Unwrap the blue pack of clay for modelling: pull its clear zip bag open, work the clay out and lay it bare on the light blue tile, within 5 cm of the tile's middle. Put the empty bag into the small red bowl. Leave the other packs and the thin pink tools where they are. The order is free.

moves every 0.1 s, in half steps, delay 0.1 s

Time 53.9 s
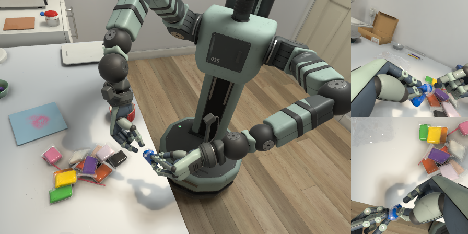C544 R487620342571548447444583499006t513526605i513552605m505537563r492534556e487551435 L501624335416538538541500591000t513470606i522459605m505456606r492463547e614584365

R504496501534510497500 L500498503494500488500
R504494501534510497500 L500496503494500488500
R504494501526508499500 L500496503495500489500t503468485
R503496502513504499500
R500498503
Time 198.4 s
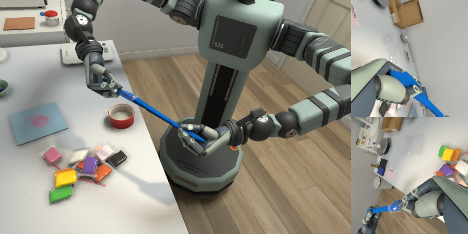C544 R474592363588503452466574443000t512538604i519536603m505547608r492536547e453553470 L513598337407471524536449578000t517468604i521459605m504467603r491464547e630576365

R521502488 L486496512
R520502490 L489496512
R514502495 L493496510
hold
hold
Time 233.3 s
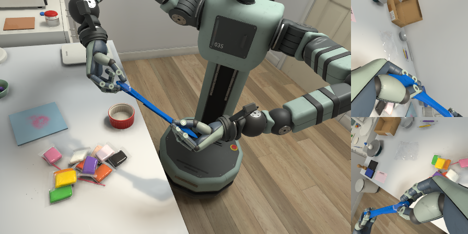C544 R474586362584524452451571450005t513531604i520548605m505549605r492535551e459542469 L510598340407471524536449578000t518467604i521459605m504469601r491464547e628576365

hold
hold
Rt500499501i500498500m500499501r500499505
Rt500501501i500496500m500497501
Rm500496501
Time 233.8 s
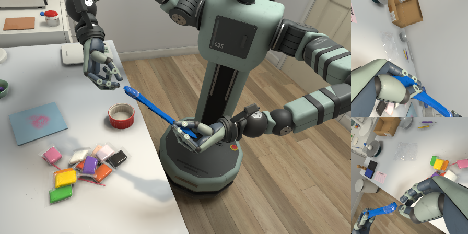C544 R473585362584524452451571450003t513531604i520546605m505547605r492534554e459542469 L511598339407471523536449578000t518467604i521459605m504470601r491464547e628576365

Rt500503500i500496500m500495500
Rt500504500i500497500
hold
hold
Rt500504499i500497499m500497499r500500499
R502498501498500503500t500503499i500498499m500498499r500500498e497508498
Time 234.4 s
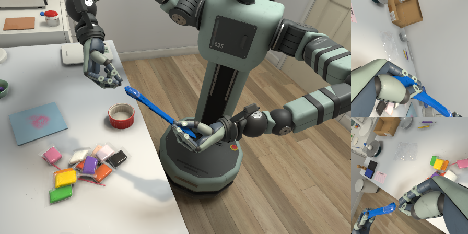C544 R473585362584524452451571450000t513534605i520543605m505542605r492534556e459542469 L511598339407471524536449578000t518467604i521459605m504470601r491464547e628576365

R502498501485496511500t500496500i500505501m500505500r500500499
R504500501476492517500t500485500i500516501m500514500
R504498501472492519500t500480500i500517500m501521500r500500501
R504498501469492519500i499514500m500518500
R504498501469492519500i500510499
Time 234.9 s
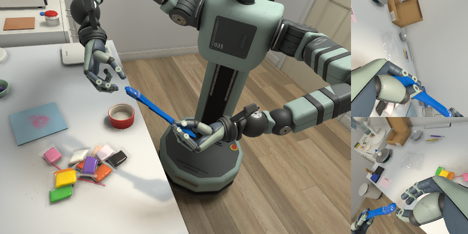C544 R474586362583527452445552434029t513518605i520558606m506561605r492534555e457545473 L510598339407471524536449578000t518467604i521459605m504470601r491464547e628576365

R506500499470492518500
R507500500470490518500
R504500501469490519500
R504498501470492521500
R506498499472492519500
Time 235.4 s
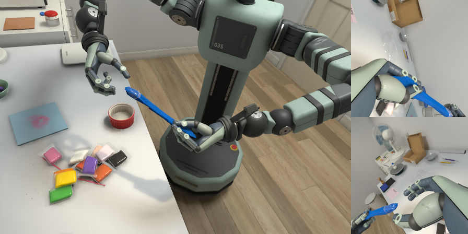C544 R474586361582528451445521419038t513514604i520564605m506565605r492534555e454550475 L510598339407471524536449578000t518467604i521459605m504470601r491464547e628576365

R507500500470492518500
R508500499470492518500
R516502494473492517500
R524502490474492516500
R530502489475492514500
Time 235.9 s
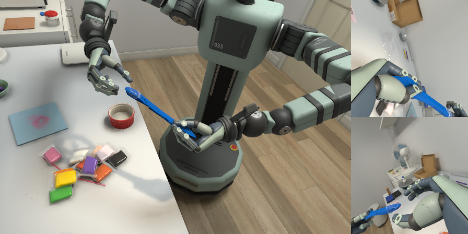C544 R477587360581529450450490414038t513514604i520564605m506565605r492534555e452555472 L510598339407471524536449578000t518467604i521459605m504470601r491464547e628576365

R527502490477492515500
R527502490477492515500
R527502490475494514500
R527504490475494514500
R527504490477494515500
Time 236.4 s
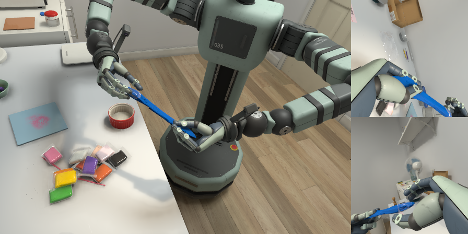C544 R484588356580530448459465416038t513514604i520564605m506565605r492534555e452559465 L510598339407471524536449578000t518467604i521459605m504470601r491464547e628576365

R527502490477494515500
R524502490478494514500
R514502495487496508500
hold
hold
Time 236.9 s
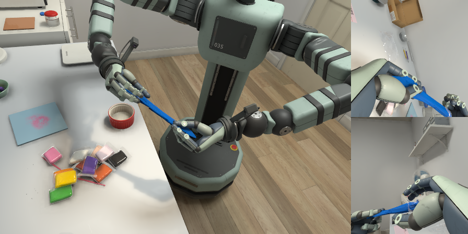C544 R488589354580530448467449420038t513514604i520564605m506565605r492534555e453561460 L510598339407471524536449578000t518467604i521459605m504470601r491464547e628576365

Rt500501500m500499500 Lm499507494
Rt500505500i500496500m500496500
Rt500508500i500493500m500492500
Rt500510500i500490500m500490500
Rt500511500i500489500m500489500
Rt500501500i500499500m500499500
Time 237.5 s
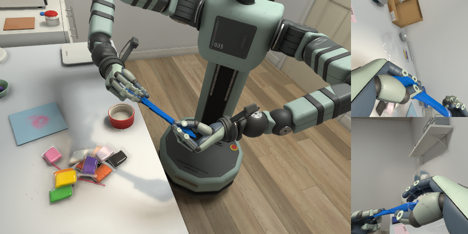C544 R488589354580530448467449420015t513526605i520553605m506553605r492534555e453561460 L511598339407471524536449578000t518467604i521459605m504470601r491464547e628576365

Rt500505499i499498500m500497499r500500499
Rt500501500i500498500m500497500r500500501
Rt500504500i500495500m500495500
Ri500495500m500496500r500500501
Rt500504499i500498499m500497499
Rt500509498i499497499m499495498r500500497
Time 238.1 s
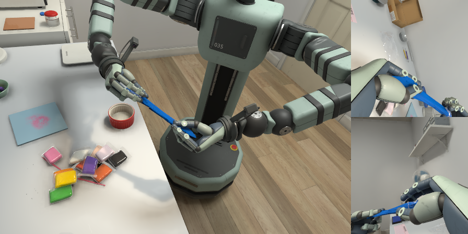C544 R488589354580530448467449420011t513527605i520549605m506552606r492534556e453561460 L511598339407471524536449578000t518467604i522459605m504470600r491464547e628576365

hold
Rm499495498
Ri500499500r500500498
Ri500499500m500494498r500500498
Rt500506498r500500498
Ri500499500r500500498
Rt500506498r500500498
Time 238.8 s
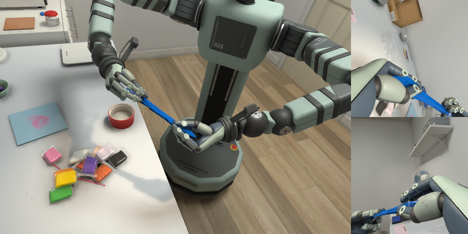C544 R488589354580530448467449420006t513530604i519546604m505551606r492534551e453561460 L511598339407471524536449578000t518467604i522458605m504470600r491464547e628576365

Lt500467481
Rr500501498 Lt499473486i494514493m500502498r501501501
Lt496494496i499496500m501485503r501501504
Lt495515500i500480501m501472505r501502507
Rr500501499 Lt495522501i500481500m501470504r500502507
Lt494525501i499483499m501472504r500501504
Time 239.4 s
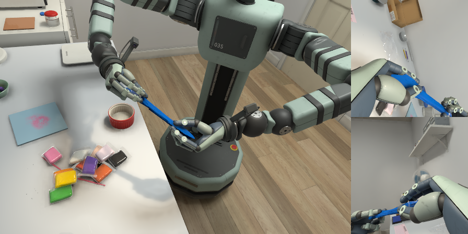C544 R488589354580530448467449420005t514531604i519546604m505551606r492535548e453561460 L511598339407471523536449578026t514480604i521441606m505443605r492466554e628576365

R502498501 Lt497515500i498490498m500483500r500500502
Lt499504500i499495499m500494500
Lt500499500i500498500
hold
Lt500498500m500501500
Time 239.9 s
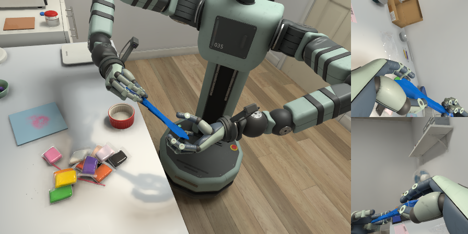C544 R488589354580530448467449420005t514531604i519546604m505551606r492536548e453561460 L510598339407471524536449578041t512487604i520434605m505434605r492466555e628576365

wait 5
L519504491t500499500i500501500
L534510480t500498500
L538510478492500497500t501490499i499505500m500504500r500500499
L532504483486502492500t500499500i500502500m500502500r499500500
L527500487484502488500t500494500i500504500m500503500
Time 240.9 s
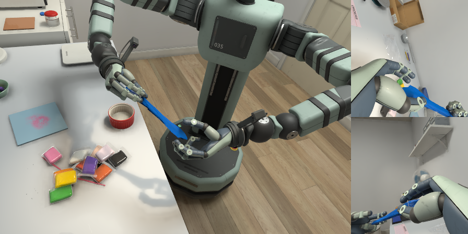C544 R489589354580530448467450420005t514531604i519546604m505551606r492536548e453561460 L516600336407473525535451580033t513482604i520437605m505436605r492466555e633576365

L521498491484502488500t500504500i500499500m500500501r500500501
L517490497479502488500t500503500e514486505
L512480501474502484500e513476507
L508474506471504482500
L507472507472504480500
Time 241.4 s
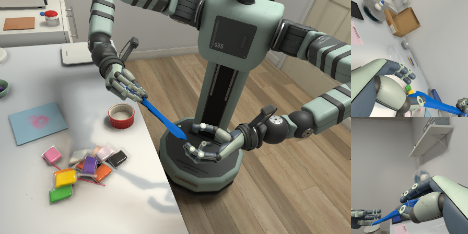C544 R489589354580530448467450420005t514531604i519546604m505551606r492536548e453561460 L521598334405491530531463588036t513485604i520437605m505436606r492466556e636570367

L507474507472504480500
L505476506471504482500
L496476512471504482500
L487476518471504479500
L482476522470504481500
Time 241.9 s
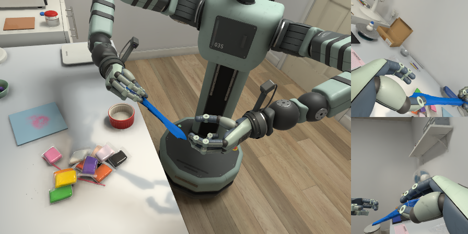C544 R489589354580530448467449420005t514531604i519546604m505551606r492536548e453561460 L521592336407516533530482594036t513485604i520436605m505436606r492466556e636559370

L481476523470504481500
L479478522471504479500
L480476520471502479500
L482476522470504481500
L482478522470504481500
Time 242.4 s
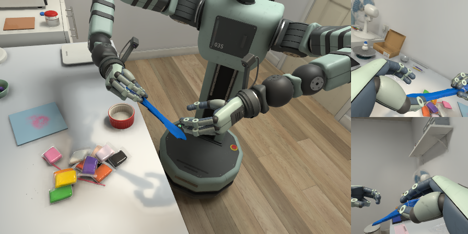C544 R488589354580530448467450420005t514531604i519546604m505551606r492536548e453561460 L515587341414542528532502595036t513485604i520436605m505436606r492466556e630547374

L481478523470504481500
L481476523468504479500
L481476523469504478500
L480480520472502480500
L477492518476502485500
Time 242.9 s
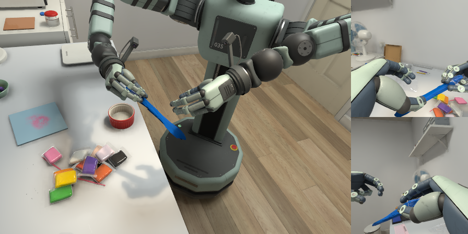C544 R488589354580530448467449420005t514531604i519546604m505551606r492536548e453561460 L510582347426565514538524589036t513485604i520436605m505436606r492466556e621536380

L473506513479502488500
L473512510484502488500
L476512510485502489500
L487506508
L496502505497500498500
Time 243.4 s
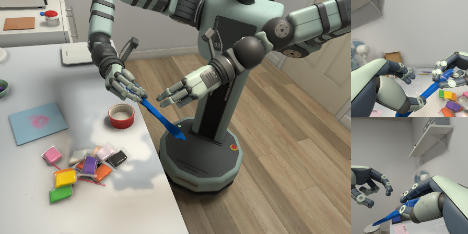C544 R488589354580530448467450420005t514531604i519546604m505551606r492536548e453561460 L503584349432574506542532585036t513485604i520436605m505436606r492466556e612533383

hold
hold
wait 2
L504498501
hold
hold
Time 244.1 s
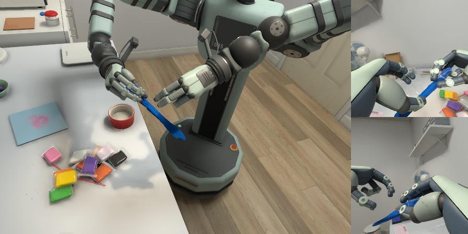C544 R488589354580530448467449420005t514531604i519546604m505551606r492536548e453561460 L503584349433574505543532584036t513485604i520436605m505436606r492466556e612533383

hold
L502500501m500501499
L496508502
L490516503t500493500i500503500m500504499r500500499
L488518503t500499500i500501500m500501500r500501500
L487516501t500498500i500501500r500501500
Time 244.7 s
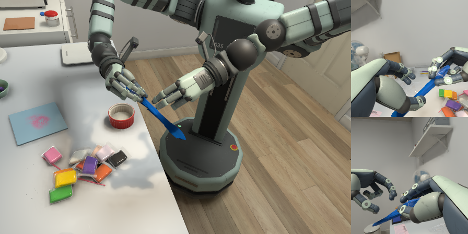C544 R488589354580530448467450420005t514531604i519546604m505551606r492536548e453561460 L501587350433574505543532584030t513482604i520438605m505439605r492466555e609534382

L487516501t501489498i500506499m500506499r500500499
L488518503t500500501i500501500m500501500r500499500
L488518503t500496500i500503500m500502500
L489516502t499505501i500498501m500498501r500500501
L494510501i500499500
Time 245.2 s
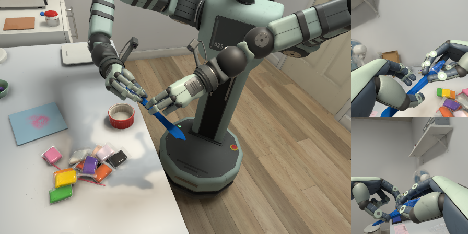C544 R488589354580530448467450420005t514531604i519546604m505551606r492536548e453561460 L497592350433574505543532584025t513478604i520441605m505441605r492466555e604537381

hold
L503498502t500502500m500499500
L503498502
Lt500498500i500501500m500502500e502510494
Lt500495500i500504500m500505500
Lt500495500m500505500
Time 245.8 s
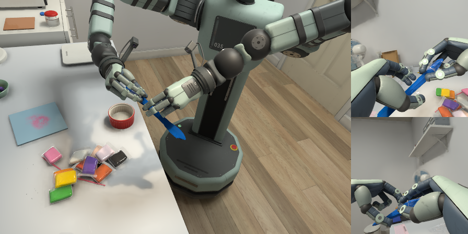C544 R488589354580530448467450420005t514531604i519546604m505550606r492536548e453561460 L497593350433574505542532585026t513480605i520441605m505442605r492466556e604538380

Lt500495500i500504500m500505500
Lt500496500i500504500m500505500
Lt500496500i500504500m500505500
Lt500496500i500504500m500505500
Lt500496500i500505500m500506500
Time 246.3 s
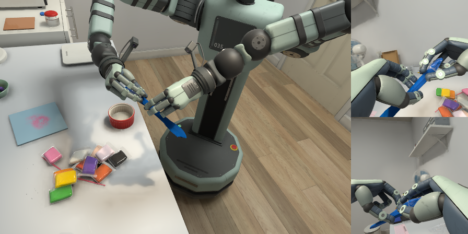C544 R488589354580530448467450420004t514531604i519546604m505550606r492536548e453561460 L497593350433574505542532585013t513474605i520447605m505449606r492466556e604538380

Lt500495500i500505500m500506500
Lt500494500i500506500m500507499
Lt500493500i500507500m500507499
Lt500497499i500508499m500508498
Li499503499m500509498
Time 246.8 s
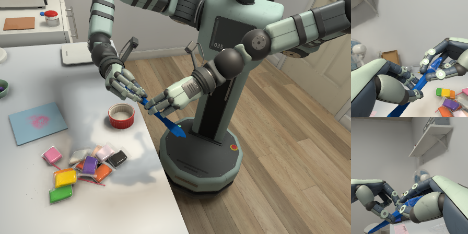C544 R488589354580530448467450420004t514531604i519546604m505549605r492536548e453561460 L497593350433574505542532585009t513474606i521451607m506453607r492466556e604538380

Lt500494498i499504498
Lt500482495i498509497m499507496r500500499
Lt501472491i497513496m498511493r500500497
Rr500500501 Lt502467486i496516494m498514491
hold
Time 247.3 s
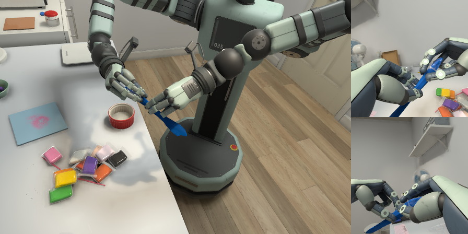C544 R488589354580530448467450420003t514532604i519546604m505549605r492536548e453561460 L497593350433574505542532585003t513469605i518452607m504455607r492466553e604538380

Li498517493r500500498
Lr500500498
Lr500500498
Li492514494r500500498
R499500504t499504499 Lr500500498
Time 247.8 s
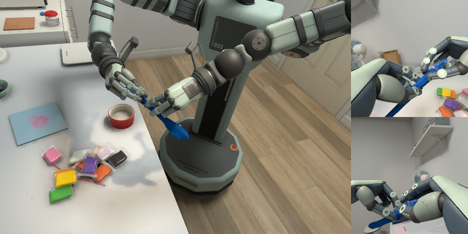C544 R488589354580530448467450420003t514532604i519546604m505548605r492536549e453561460 L497593350433574505542532585001t513467605i522452606m503455607r492466550e604538380

R494500505 Lr500500498
R491500506 Li497516493r500499498
R491500509t499503499 Li499517493
R491500509t499502499r500499501 Lr500499499
R491500509m500497499 Lr500499499
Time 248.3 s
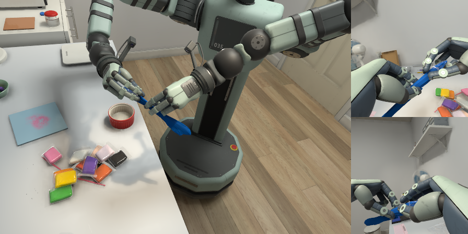C544 R486589356580530448467449420003t514531604i519546604m505548605r492535549e452562461 L496593350433574505543532584000t515467604i524454606m503456606r492465548e604538380

R494500505 Li493514494
Rr500500501
Lr500499499
Li496516493
hold
R498498503
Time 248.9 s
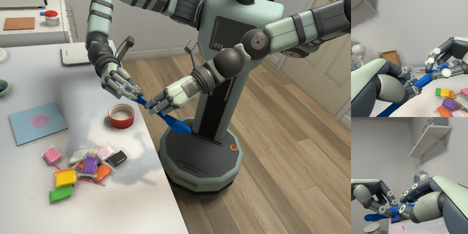C544 R486589356580530448467449420004t514531604i519546604m505549606r492535550e452562462 L496593350433574506543532584000t514467604i520453606m503456606r492464547e604538380

R494496505
R491494509
R490494510
R491496509
R490496507
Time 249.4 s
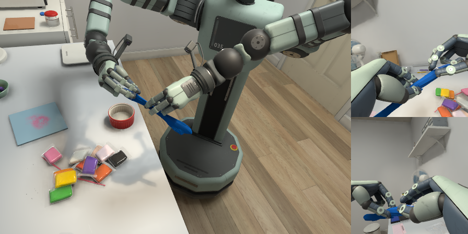C544 R484589357580530448467449420004t514531604i519546604m505549606r492535550e451562464 L496593350433574506543532584000t514466604i521453606m503456606r492464547e604538380

R493494507
hold
hold
R502500501
hold
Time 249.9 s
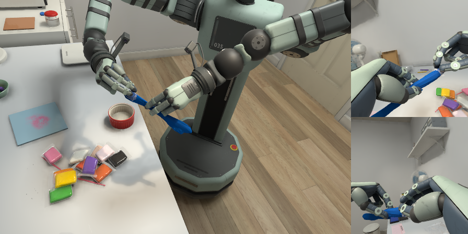C544 R482588358580530448467449420000t514534603i519546604m505547605r492535550e451562465 L497593350433574505543532585000t514466604i520453606m503456606r492464547e604538380

hold
hold
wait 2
R487490511i500501500
R472482522t499496501i501504501m500503500r500499501
R464476526t499489502i501510501m500509501r500499504
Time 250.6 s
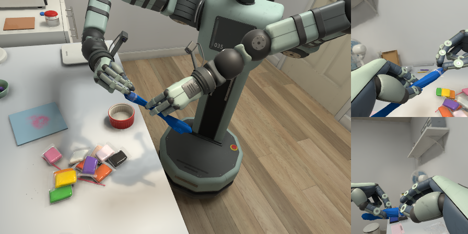C544 R479587360580530448467450420001t513534603i519547605m505547605r492535550e451562467 L497593350433574505542532585000t514467604i520453606m503456606r492464547e604538380

R465478524t499485502i501513501m500513501r500499505
R479484515i500511500m500511500
hold
Rt500497500
hold
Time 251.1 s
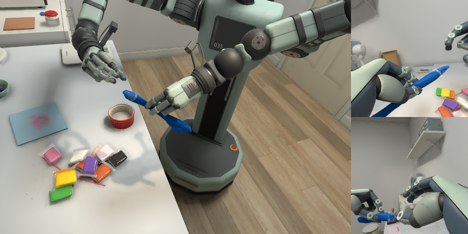C544 R474584363580530448467450420029t512519605i520561605m505560605r492534555e450561471 L497593350433574505542532585000t514467604i520453606m503456606r492464547e604538380

hold
hold
R503498502
R505498504
hold
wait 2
